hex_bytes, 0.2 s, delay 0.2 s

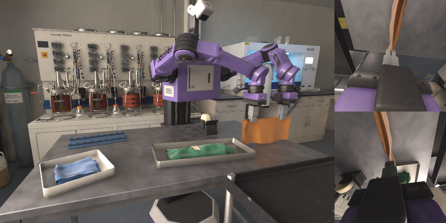R 393 203 813, 0 100 0, 23 0 -97, 2. L 549 203 849, 0 100 0, -23 0 97, 3. Base. Camera 330, 0 20 98, 100 0 0

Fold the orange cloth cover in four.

7FD7178677C880D801FFF7F68E386A822807801F04800800800
